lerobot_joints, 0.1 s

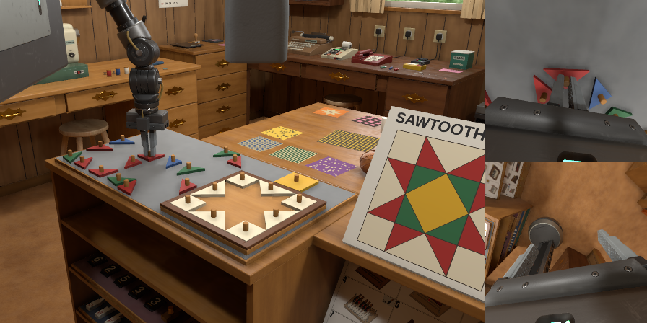R joints -17 138 23 112 -67 40 138, 425 -435 1302, 0 0 -100, 0 -100 0, 110. L joints 54 92 -117 99 -28 -7 -8, 178 631 837, 0 0 -100, 98 -19 0, 10. Torso joints 865. Base. Camera 416 -657 1318, 3 93 -37, 100 -3 0
{"right_j1.pos": -17.4, "right_j2.pos": 138.0, "right_j3.pos": 22.7, "right_j4.pos": 112.0, "right_j5.pos": -67.5, "right_j6.pos": 40.3, "right_j7.pos": 137.7, "right_grip.pos": 100, "left_j1.pos": 53.7, "left_j2.pos": 92.1, "left_j3.pos": -116.6, "left_j4.pos": 99.3, "left_j5.pos": -27.6, "left_j6.pos": -7.1, "left_j7.pos": -8.2, "left_grip.pos": 9, "t1.pos": 864.7, "forward.pos": 0.0, "left.pos": 0.0, "turn_left.pos": 0.0}

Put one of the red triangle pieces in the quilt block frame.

{"right_j1.pos": -17.4, "right_j2.pos": 137.9, "right_j3.pos": 22.7, "right_j4.pos": 112.0, "right_j5.pos": -67.5, "right_j6.pos": 40.3, "right_j7.pos": 137.7, "right_grip.pos": 100, "left_j1.pos": 54.8, "left_j2.pos": 94.2, "left_j3.pos": -114.9, "left_j4.pos": 101.4, "left_j5.pos": -30.4, "left_j6.pos": -7.5, "left_j7.pos": -8.5, "left_grip.pos": 0, "t1.pos": 864.7, "forward.pos": 0.0, "left.pos": 0.0, "turn_left.pos": 0.0}
